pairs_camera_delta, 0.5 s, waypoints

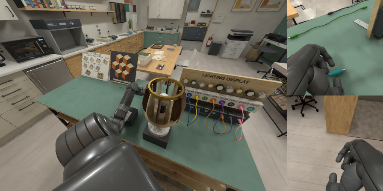R 696 402 276, 15 32 94, 83 47 -29, 15, tips 17 26 106, 17 68 108, 6 43 74, -10 40 66, -22 39 60. L 67 54 833, 40 85 33, -60 52 -61, 14, tips 17 -26 107, 17 -68 108, 6 -43 74, -10 -40 66, -21 -39 60. Base. Head 52 40. Camera 614, 0 -76 -65

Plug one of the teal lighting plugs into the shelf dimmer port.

R: position x=+0 y=+0 z=+0 grip=+1 thumb thumb_x=+0 thumb_y=+0 thumb_z=+0 index index_x=+0 index_y=+0 index_z=+0 middle middle_x=+0 middle_y=+0 middle_z=+0 ring ring_x=+0 ring_y=+0 ring_z=+0 little little_x=+0 little_y=+0 little_z=+0 | L: position x=+10 y=+23 z=+32 rotation rx=-0.3 ry=-0.3 rz=-0.3 grip=+1 thumb thumb_x=+0 thumb_y=+0 thumb_z=+0 index index_x=+0 index_y=+0 index_z=+0 middle middle_x=+0 middle_y=-1 middle_z=+0 ring ring_x=+0 ring_y=+0 ring_z=+0 little little_x=+0 little_y=+0 little_z=+0 | base forward=+0 left=+0 turn_left=+0.0 | head pan=-0.1 tilt=+0.0
